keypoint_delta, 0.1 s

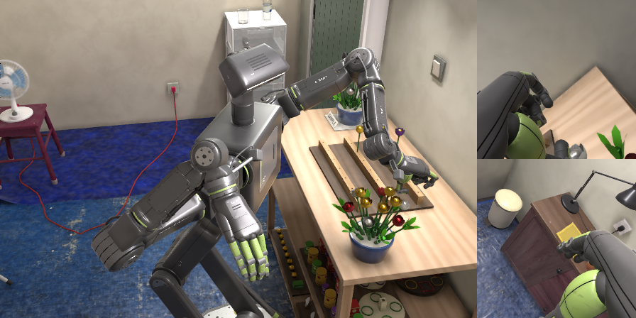R 4 716 765, -1 100 0, 57 0 -82, 96, tips 15 -12 123, 21 106 124, 4 106 125, -13 107 122, -28 104 102. L 516 885 1210, 19 97 12, -97 20 -11, 28, tips 16 -17 106, 16 -77 107, 6 -44 74, -10 -40 66, -22 -39 60. Base. Camera 1149, -1 53 85, 100 2 0

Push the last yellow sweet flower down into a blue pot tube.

R500500500t500500500 L551499524493500501502500496t500500500i500500500m500500500l501500500 B500500500
